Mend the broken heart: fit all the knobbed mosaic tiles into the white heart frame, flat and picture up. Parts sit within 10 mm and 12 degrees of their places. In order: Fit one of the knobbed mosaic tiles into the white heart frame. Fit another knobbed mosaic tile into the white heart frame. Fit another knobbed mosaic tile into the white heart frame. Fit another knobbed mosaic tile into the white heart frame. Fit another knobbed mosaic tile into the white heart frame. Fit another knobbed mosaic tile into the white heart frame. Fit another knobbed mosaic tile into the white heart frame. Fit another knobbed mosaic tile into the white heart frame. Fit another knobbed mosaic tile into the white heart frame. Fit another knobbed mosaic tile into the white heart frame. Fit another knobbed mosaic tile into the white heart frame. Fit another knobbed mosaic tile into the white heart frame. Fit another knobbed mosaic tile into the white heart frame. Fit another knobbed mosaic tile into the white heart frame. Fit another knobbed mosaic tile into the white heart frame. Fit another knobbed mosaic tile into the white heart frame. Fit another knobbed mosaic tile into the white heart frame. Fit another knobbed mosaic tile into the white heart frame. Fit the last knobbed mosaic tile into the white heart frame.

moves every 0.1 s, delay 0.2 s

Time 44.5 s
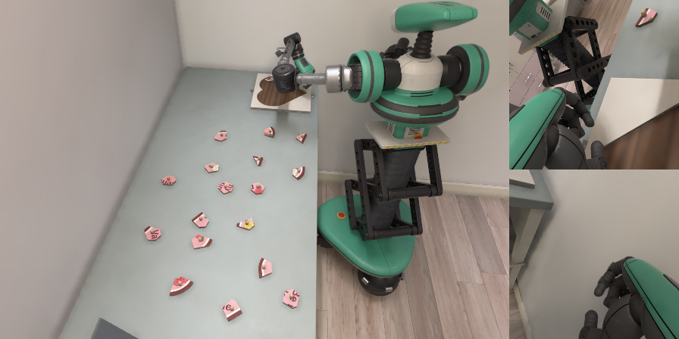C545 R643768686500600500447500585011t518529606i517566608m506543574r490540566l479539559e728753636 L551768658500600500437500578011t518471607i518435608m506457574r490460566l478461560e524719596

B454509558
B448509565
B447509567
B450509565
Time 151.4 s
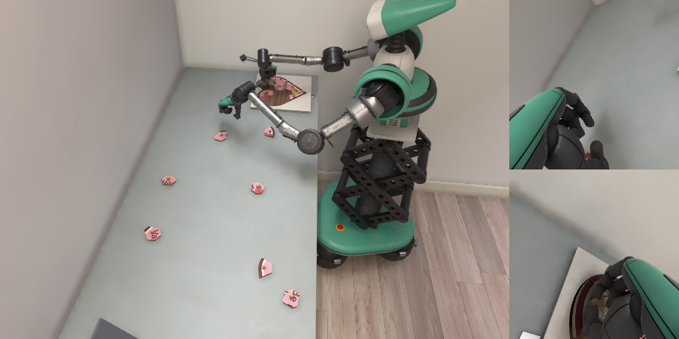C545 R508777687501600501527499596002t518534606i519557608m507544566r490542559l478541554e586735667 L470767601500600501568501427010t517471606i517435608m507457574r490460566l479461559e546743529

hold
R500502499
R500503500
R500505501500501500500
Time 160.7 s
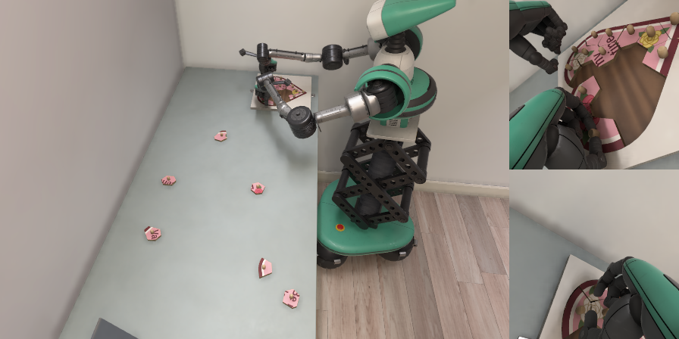C545 R508771687501600501530499596011t518528606i518565608m506543574r490540566l478539560e585732667 L509781645498600499500499400001t518466606i518443608m507456566r490459560l479460554e538730543

Lt500502500i500498500
L500498499t501503500i500497500
L500493499t500503500i499497500
L500486500t500504500i499494500m500500503r500500502l500500502
L501480500m500500505r500500503l500500503e496489499
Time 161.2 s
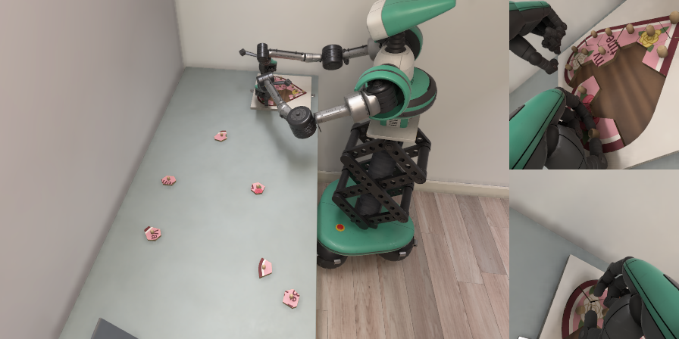C545 R508771687501600501530499596011t518528606i518565608m506543574r490540566l478539560e585732667 L509780645498600499500499400005t518468606i518440608m507456566r490459560l479460554e538730543

L501479500t500501501m500500506r500500503
L500483500m499500505
L500489500500500499500r500500502l500500502
hold
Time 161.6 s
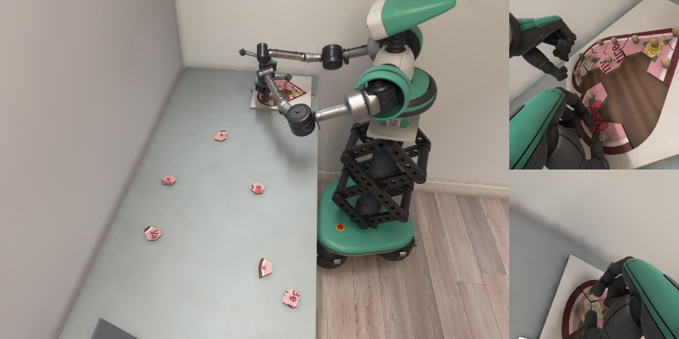C545 R508771687501600501530499596011t518528606i518565608m506543574r490540566l478539560e585732667 L509773645498600500500500400011t518471606i517435608m507457572r490459563l479460557e536726542

Lm500500501r500500502
Ll500501501
Lr500501501
B500502502
Ll501500500 B500508508
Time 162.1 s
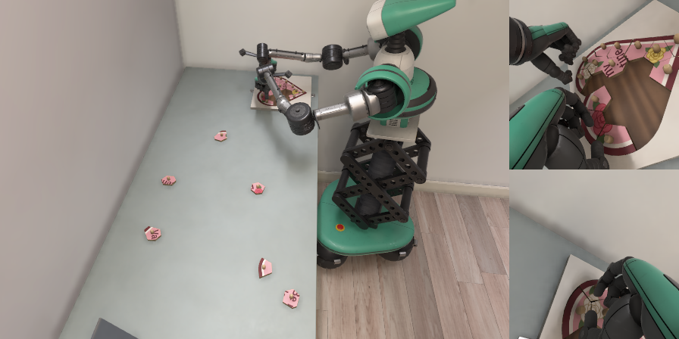C545 R508771687501600501530499596011t518528606i518565608m506543574r490540566l478539560e585732667 L509771645499600499500499400011t518471607i517434608m506457574r490459565l478460559e536726542

B500518517
B501529526
B501538535
B500546542
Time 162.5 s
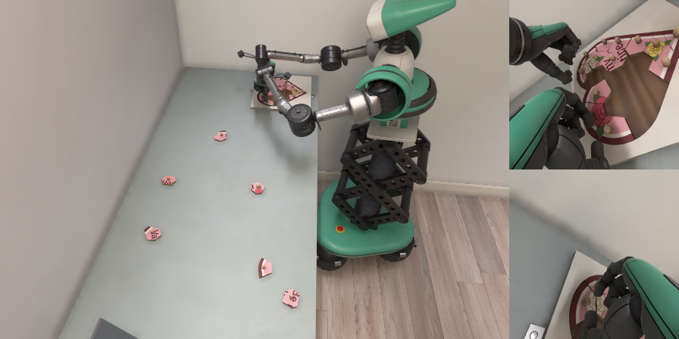C545 R504771681501600501527499596011t518528606i518565608m506543574r490540566l478539560e581732663 L507771639498600499503499400011t518471607i517434608m506457574r490460566l479461559e536726536

B499552547
B499556551
B499559555
B498561557
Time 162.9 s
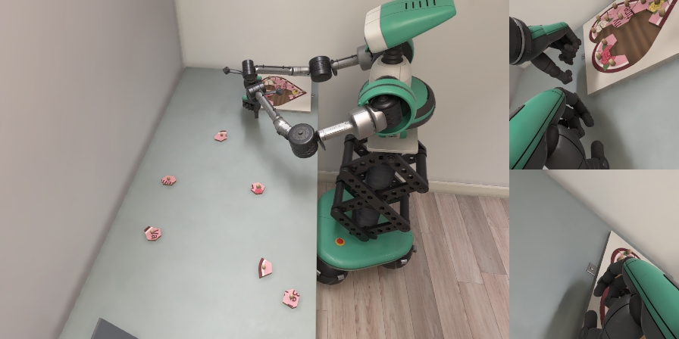C545 R484771639501600501513499599011t518528606i518565608m506543574r490540566l478539560e561732628 L493771598499600499517499401011t518471607i517434608m506457574r490460566l479461559e537726496

B498562557
B499560556
B499557553
B499552548
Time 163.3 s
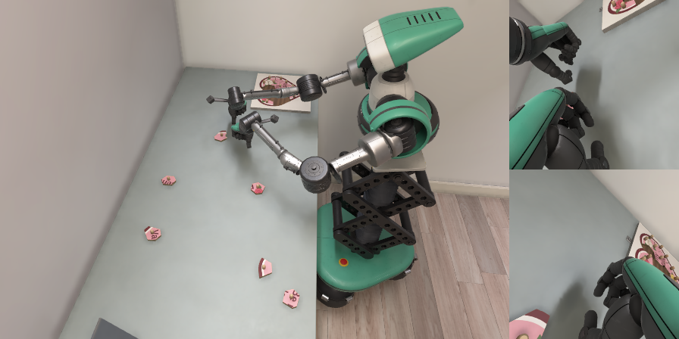C545 R471771593501600501498499600011t518528606i518565608m506543574r490540566l478539560e550732598 L485771553499600499532499405011t518471607i517434608m506457574r490460566l479461559e544726465

B500546542
B500538536
B500530528
B500521519
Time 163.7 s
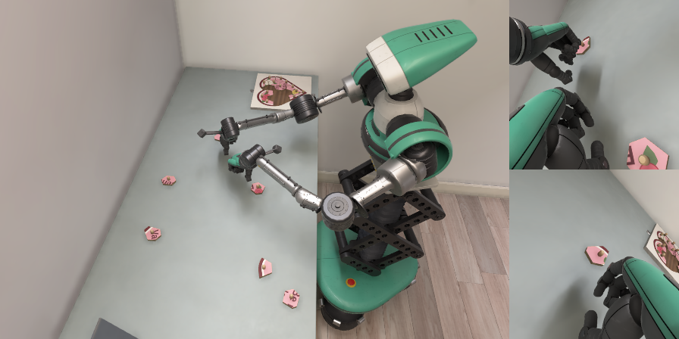C545 R464771541500600502482498598011t518528606i518565608m506543574r490540566l478539560e541732557 L485771505499600499547500412011t518471607i517434608m506457574r490460566l479461559e558726424

B501511510
hold
hold
hold
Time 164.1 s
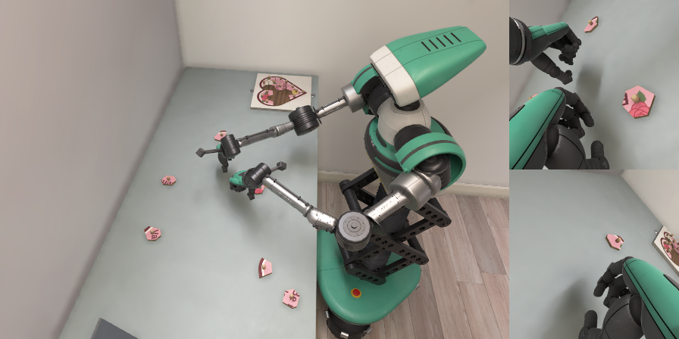C545 R464771525500600502477498597011t518528606i518565608m506543574r490540566l478539560e540732548 L487771490499600499551500414011t518471607i517434608m506457574r490460566l479461559e562726416

hold
hold
hold
hold
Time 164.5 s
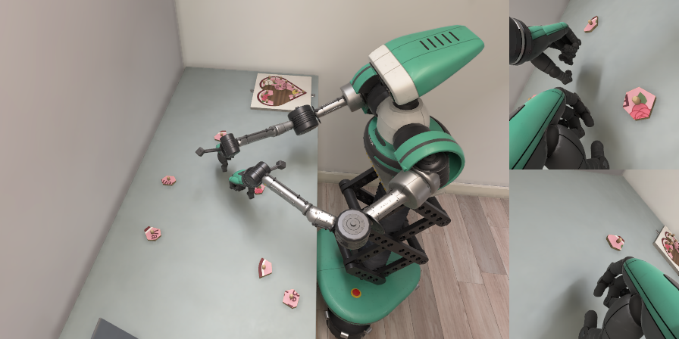C545 R464771527500600501477499597011t518528606i518565608m506543574r490540566l478539560e540732549 L486771491499600499551499414011t518471607i517434608m506457574r490460566l479461559e562726416

hold
hold
hold
R500499509
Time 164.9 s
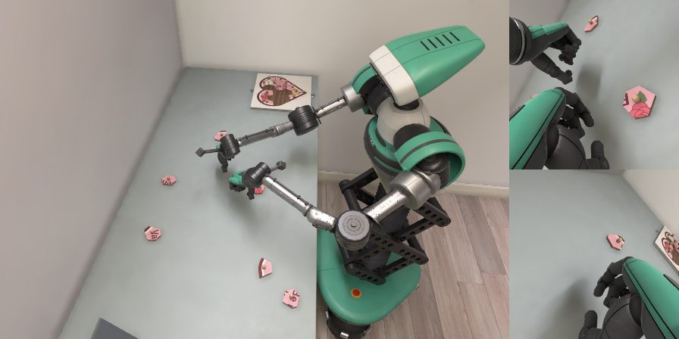C545 R464771526500600502477499597011t518528606i518565608m506543574r490540566l478539560e540732548 L486771491499600499551499414011t518471607i517434608m506457574r490460566l479461559e562726416

R500499520
R499499534e496500539
R500500545500501500500e494494552
R500500555500506500500e496490552
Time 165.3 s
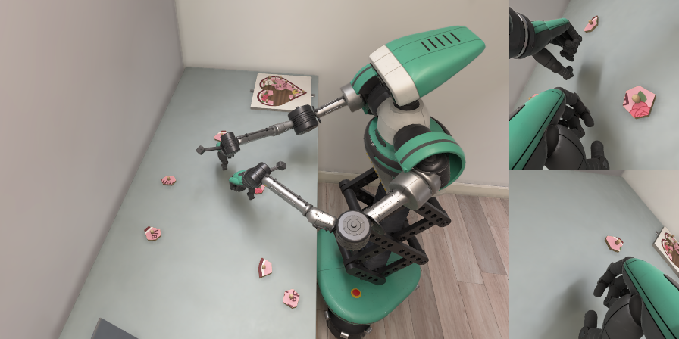C545 R464771532500600501477499597011t518528606i518565608m506543574r490540566l478539560e539733557 L486771490499600499551500414011t518471607i517434608m506457574r490460566l479461559e562726416

R500499559499512500500e499488545
R500499561499516500500e501488537
R500499560499517500500e502491529
R500500555500515499500
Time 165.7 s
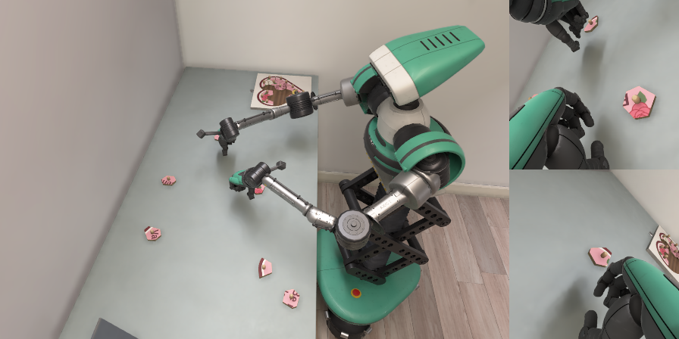C545 R463771556500600501489499599011t518528606i518565608m506543574r490540566l478539560e539729577 L486771491499600499551500414011t518471607i517434608m506457574r490460566l479461559e562726416

R499502547500513500500
R499504535500510500500
R500507525500507500500
R501507514500504500500
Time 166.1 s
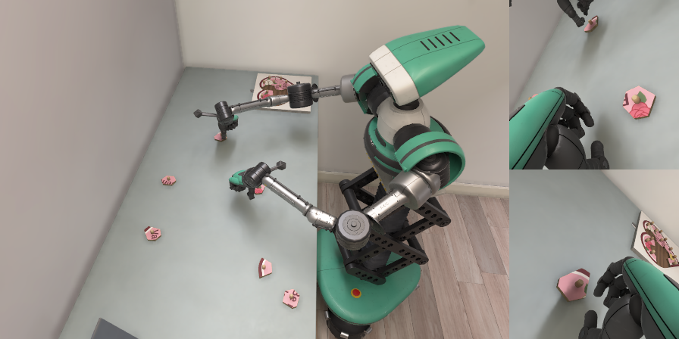C545 R463771577500600500509500600011t518528606i518565608m506543574r490540566l478539560e540727583 L486771491499600499551500414011t518471607i517434608m506457574r490460566l479461559e562726416

R501507507
R500504503501501500500
R500501501
hold
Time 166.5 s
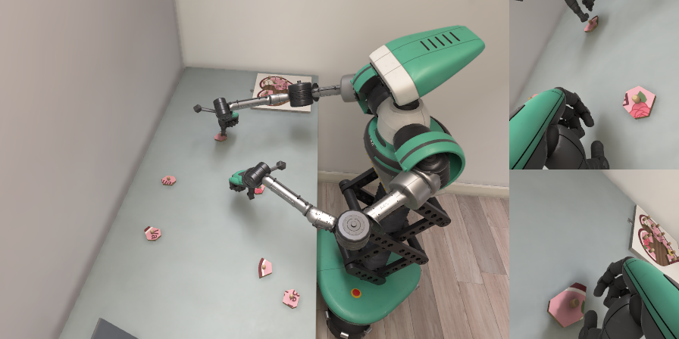C545 R463775584500600500516500599011t518528606i518565608m506543574r490540566l478539560e540728585 L486771491499600499551500414011t518471607i517434608m506457574r490460566l479461559e562726416

hold
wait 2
R500500499
hold
hold
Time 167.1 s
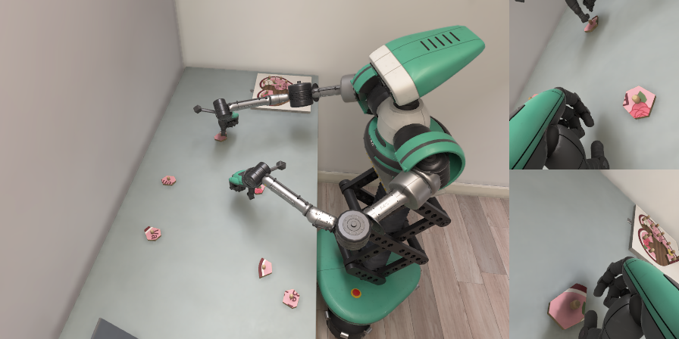C545 R463775584500600501517499599011t518528606i518565608m506543574r490540566l478539560e540728584 L486771491499600499551499414011t518471607i517434608m506457574r490460566l479461559e562726416

hold
R494504500
R487510500
R490513500
R497512500
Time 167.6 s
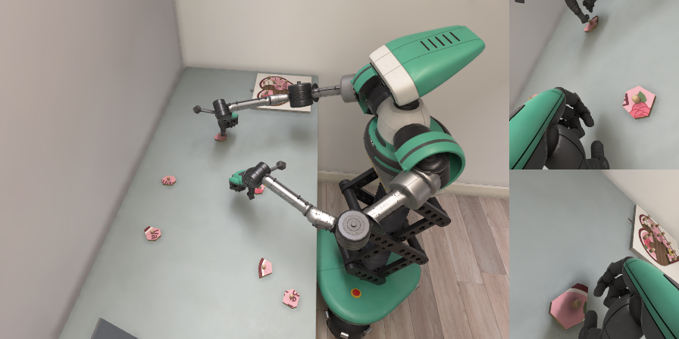C545 R461776584500600501517499599011t518528606i518565608m506543574r490540566l478539560e539727580 L486771491499600499551499414011t518471607i517434608m506457574r490460566l479461559e562726416

R500510500
R500506500
hold
hold
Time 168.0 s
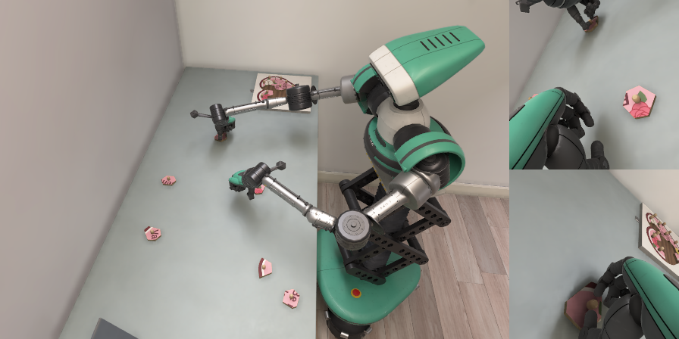C545 R460781584500600501517499599011t518528606i518565608m506543574r490540566l478539560e538727578 L486771491499600499551499414011t518471607i517434608m506457574r490460566l479461559e562726416

R501500500
hold
hold
R499499501500500501500t500503500i500497500 L503499492500494500500
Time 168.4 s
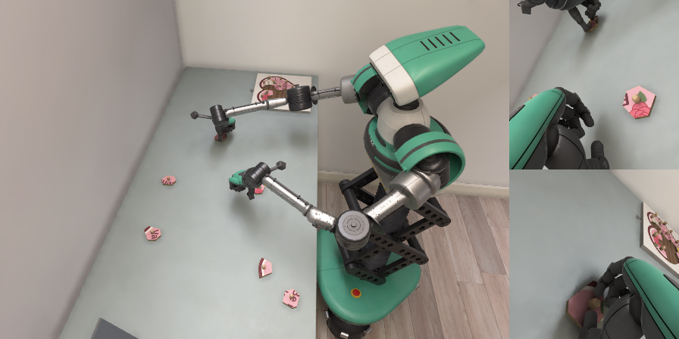C545 R460782584500600501516499599011t518528606i518565608m506543574r490540566l478539560e538728578 L486771491499600499551500414011t518471607i517434608m506457574r490460566l479461559e562726416

Rt499505500i500494500 L507500482500486500500
L512500471500477500500
R501499500500500499500t500503500i501494500 L516500461500469500500
Ri501494500 L519499453501463500500
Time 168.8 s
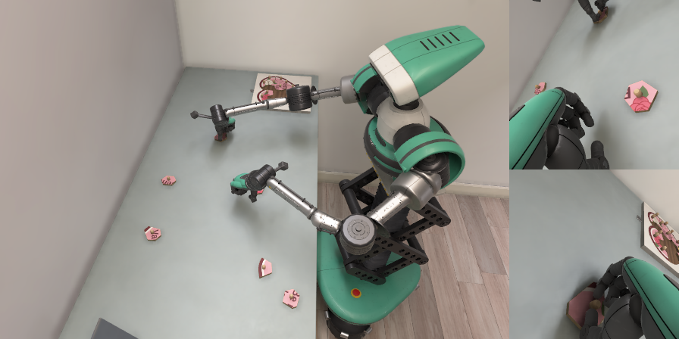C545 R459782585499600501517499599006t517532607i518561609m506543574r490540566l478539560e538728579 L488771485499600499563499422011t518471607i517434608m506457574r490460566l479461559e564726412

R500499500t501502500i501494499 L520500448501459499500
Rt500499499i500498498l501500499 L521500447501458499500
R500499500t500501498i500498497m500500497r500500497l501500497 L521500447500457499500
R500495500t500502498 L521500446500457499500e525494483
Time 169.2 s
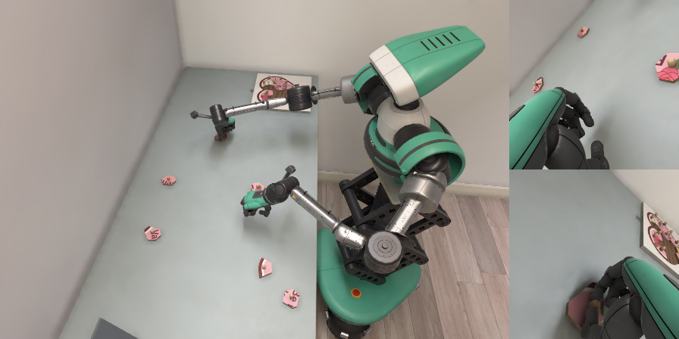C545 R459782585500600501517499599003t518533607i519556609m506543574r490540566l478539560e538727578 L497771461500600500597500476011t518471607i517434608m506457574r490460566l479461559e582725395

R500489500t500504499i500497499m500500497r500500497l501500497 L520500446500457499500e521493486
R501482501500498500500m500500497r500500497l500500497 L521501446500457499500e518494490
R502478504500494500500i501496499m500500497 L521501446500457499500e515495492
R505481509499485501500m500500497r500501498l500501498 L521500446500457499500
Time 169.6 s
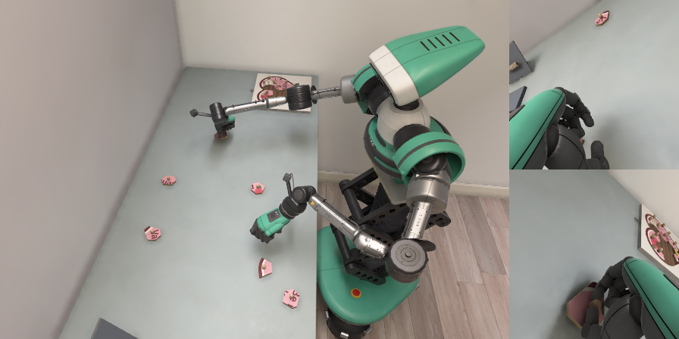C545 R459778585500600501516499599002t518534606i518557608m506544571r490540563l479539556e538727579 L505771441500600501595500532011t518471607i517434608m506457574r490460566l479461559e590723389

R509487516500474500500m500500497r500501498e521505548 L521500446499457499500
R512491523500463500500e532501560 L521500447499457499500
R514495527500455500500e542497565 L521500448500457499500
R516498528500452500500e548491562 L520501452500461499500
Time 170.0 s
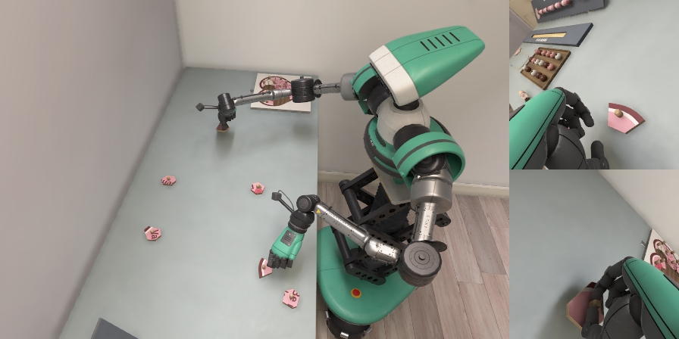C545 R462771590500600501486499599002t517534606i519556609m506544567r490541560l479540554e543728592 L514771417499600501557500583011t518471607i517434608m506457574r490460566l479461559e597721386

R516498527500451500500e551482555 L517501459500467499500
R516498527500450500500 L512501469500475499500
R516499527499451500500 L508500480500484499500
R514499526499454500500 L504500491500492499500
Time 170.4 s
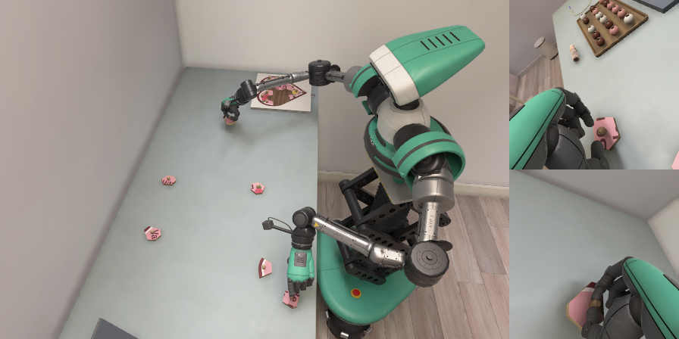C545 R470771603501600502418500558002t517534606i519556609m506544566r490541559l479540554e569721623 L522771396499600500502500600011t518471607i517434608m506457574r490460566l479461559e600719385

R513499525499457500500
R511498524499461500500
R510498523499464501500
R508499520499470501500
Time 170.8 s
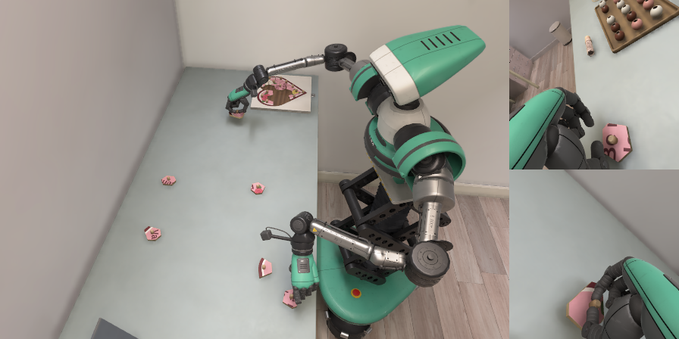C545 R476771613502600501400502503002t517534606i519556609m506544566r490541559l479540554e580712631 L524771394499600500495500600011t518471607i517434608m506457574r490460566l479461559e600719385

R506498514499478501500
R503499508500486501500
hold
hold
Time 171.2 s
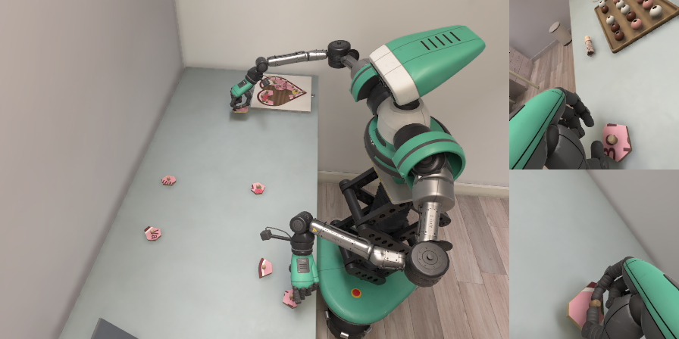C545 R479770620500600500407500464002t517534606i519556609m506544566r490541559l479540554e583709632 L523771394500600500495500600011t518471607i517434608m506457574r490460566l479461559e600719385

hold
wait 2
Re501509499
hold
R502501501500500499500e501512499
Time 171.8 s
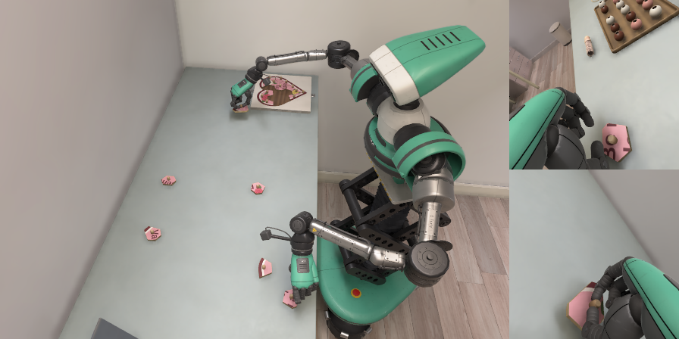C545 R479770620500600501408500461002t517534606i519556609m506544566r490541559l479540554e583709632 L523771394500600500495500600011t518471607i517434608m506457574r490460566l479461559e600719385

Re501516498
R501501500e501520497
Re501522495
Re500528492
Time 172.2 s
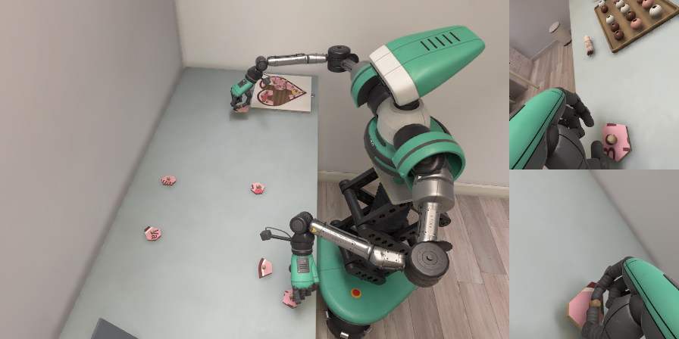C545 R479770620500600501408500461002t517534606i519556609m506544566r490541559l479540554e584717631 L523771394500600500495500600011t518471607i517434608m506457574r490460566l479461559e600719385

Re499529490
R501501501e497531488
Re495531485
Re493531482
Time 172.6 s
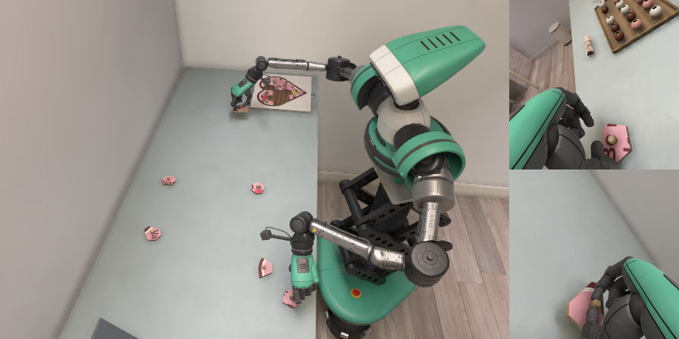C545 R479770620500600500408500461002t517534606i519556609m506544566r490541559l479540554e583730627 L523771394500600500495500600011t518471607i517434608m506457574r490460566l479461559e600719385

Re491529479
R500500500e489528477
Re492518483
hold
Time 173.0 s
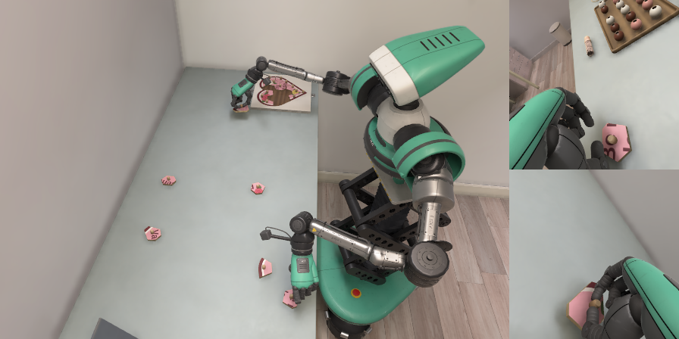C545 R479770620500600500408500461001t517534606i519556609m506544566r490541559l479540554e580743618 L523771394500600500495500600011t518471607i517434608m506457574r490460566l479461559e600719385

R500499500
hold
R501500500500501500500
R501500501
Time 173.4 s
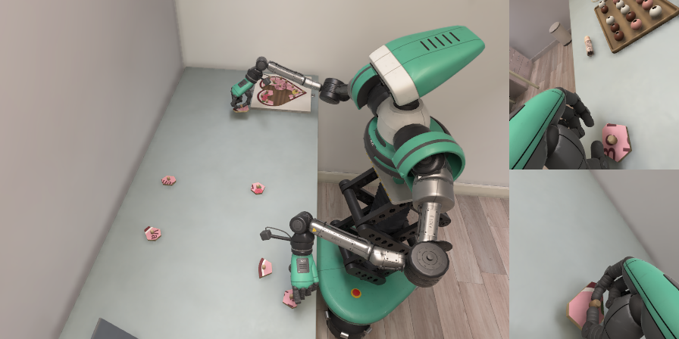C545 R479770620500600501408500461001t517534606i519556609m506544566r490541559l479540554e579745616 L523771394500600500495500600011t518471607i517434608m506457574r490460566l479461559e600719385

R504499507 L500504499
R509499516 L500509500
R516500526500502500500 L500510500
R522500536 L500507500
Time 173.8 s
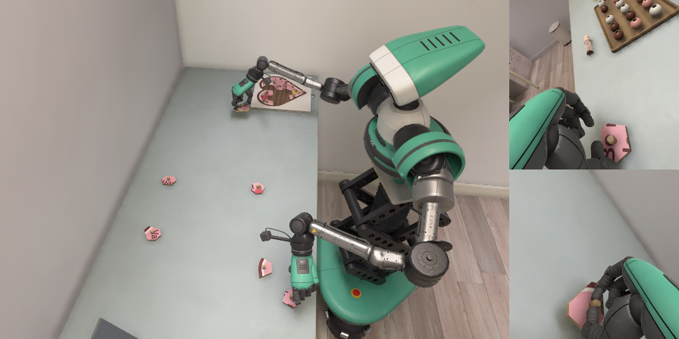C545 R481770624500600501408500461001t517534606i519556609m506544566r490541559l479540554e581744617 L523773394500600500495500600011t518471607i517434608m506457574r490460566l479461559e600720385

R527500543500503501500 L500503501
R529500547499503501500 L500501501
R529501549499503500500
R529500549500503500500
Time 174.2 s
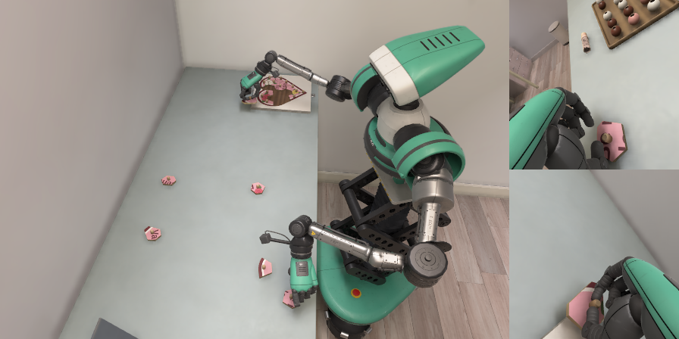C545 R492771641499600500406499465001t517534606i519556609m506544566r490541559l479540554e588744621 L523775394500600500495500600011t518471607i517434608m506457574r490460566l479461559e600721385

R529500549501503500500
R529500548501503500500
R526500543500503501500
R523501537
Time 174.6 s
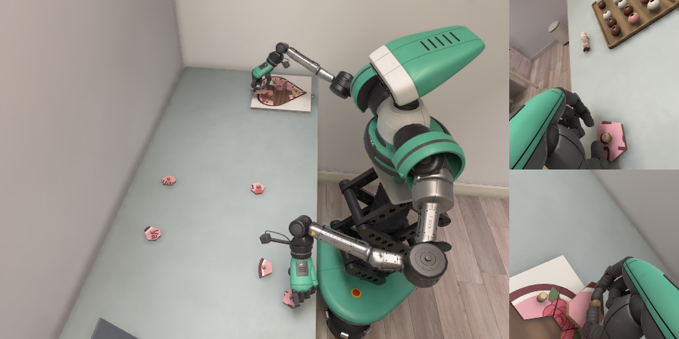C545 R505771663498600500405498470001t517534606i519556609m506544566r490541559l479540554e592740624 L523775394500600500495500600011t518471607i517434608m506457574r490460566l479461559e600721385

R517502528500502500500
R511502520
R507503511
R503502506
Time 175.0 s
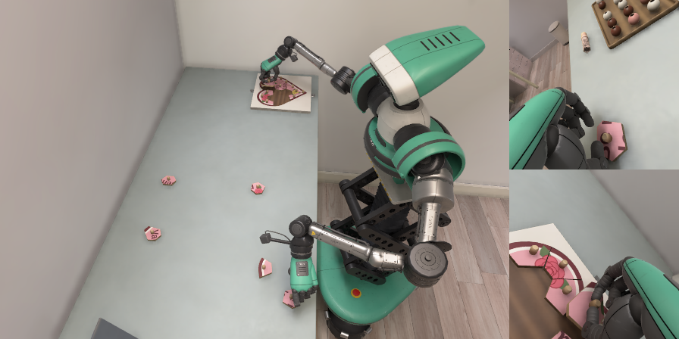C545 R513772676496600499404496473001t517534606i519556609m506544566r490541559l479540554e592736626 L523775394500600500495500600011t518471607i517434608m506457574r490460566l479461559e600721385

R501501502
hold
Rt501502499r500501499l500501499
R500500500
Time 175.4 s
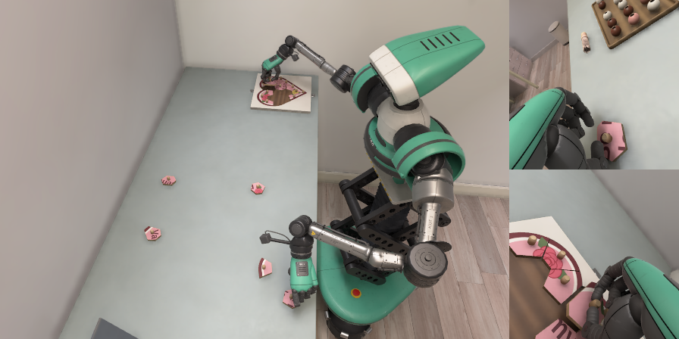C545 R513772678497600499404497473001t517534606i519556609m506544566r490541559l479540554e592736627 L523775394500600500495500600011t518471607i517434608m506457574r490460566l479461559e600721385

R500501500 L500500500
R498506500500501500500 L497504500
R496512500500502499500 L495508501
R497512500 L496512501
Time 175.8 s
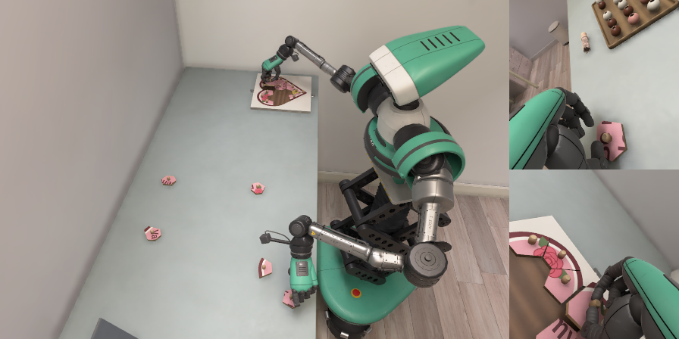C545 R513773678497600499404497473002t518534606i519556609m506544566r490542559l478541553e592736626 L523776394500600500495500600011t518471607i517434608m506457574r490460566l479461559e600721385

R499508501 L499512500
R500504500 L501510500
L501507500
hold
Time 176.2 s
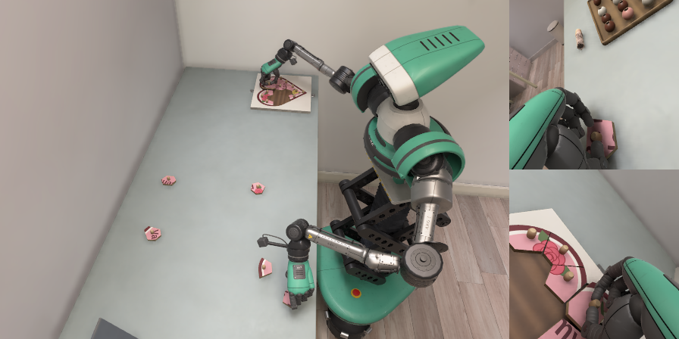C545 R512777678498600499403498474002t518534606i519556609m506544566r490542559l478541553e591737626 L522780394500600500495500600011t518471607i517434608m506457574r490460566l479461559e599723386

hold
hold
R500501500500498501500
R500502500500496501500
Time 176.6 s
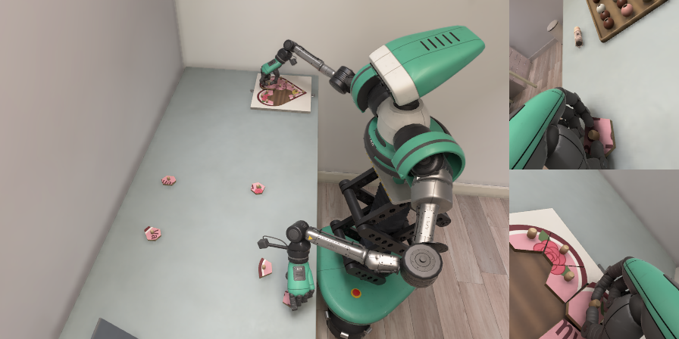C545 R512777678498600499403498474002t518534606i519556609m506544566r490542559l478541553e591737626 L522782394500600500495500600011t518471607i517434608m506457574r490460566l479461559e599723386

R500502500500496500500
R500503500
R500504500
R500505500
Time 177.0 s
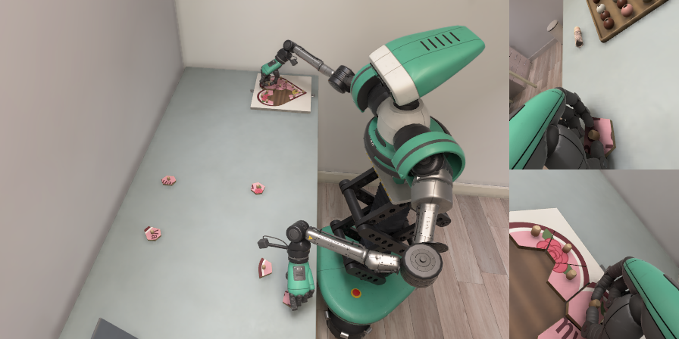C545 R512779678497600499405497470002t518534606i519556609m506544566r490542559l478541553e590736626 L522782394500600500495500600011t518471607i517434608m506457574r490460566l479461559e599723386

R500504500
R500503500
R500502500
hold
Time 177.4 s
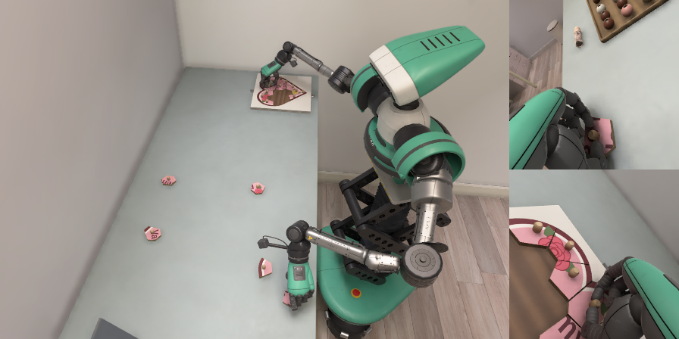C545 R512780678497600499405497470001t518534606i519556608m506544566r490542559l478541553e589736626 L522782394500600500495500600011t518471607i517434608m506457574r490460566l479461559e599723386

hold
R500501500499500500500t500501500i500498499 L499500500500500499500t500495500i501505500
Rt500500501i500499500
Rt500499500i500501500 Li501505500
R500500500501500500500t500498500i500502500 Li500505500
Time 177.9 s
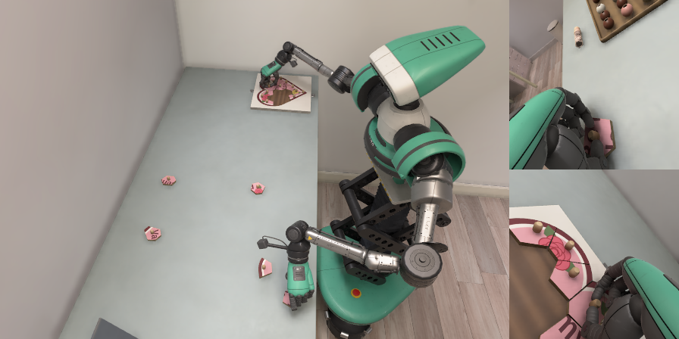C545 R512780678497600498405497470002t518534606i519557608m506544566r490542559l478541553e589736626 L522782394500600500495500600005t518468607i518438608m506457574r490460566l479461559e598723386

R500496500t500497500i500503500 L500499500500500501500i500505500
R500491500t500497500i500503500 Lt500498500i501505500
R501484498t499495500i499507500m500500503r500500502l500500502 L500500500t500501499i500501499
R503480495t500498500i499506499m500500505r500498503 L500499500t500499498i500502498m500500498r500499498l500500498
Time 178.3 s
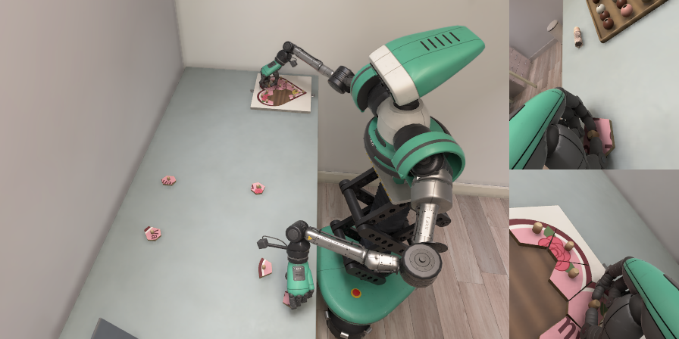C545 R512779678497600499405497470006t518531606i519560609m506544566r490542559l478541553e590736626 L522782394500600500495500600002t518466607i519443609m506457574r490460566l479461559e599723386

R508481486500499500500i499504499m500500506r500497504l501498503 L500495500m500500497r500500497
R514485475500498499500t500501500m500500505r500498503l501498503 L500489501t500496499i500503499m500500497l500500497
R520490464500497499500r500500502 L499483502500501500500m500500497r500500497
R524493457500496499500r500500502l500500502 L496480505500503500500m500500497l500500498
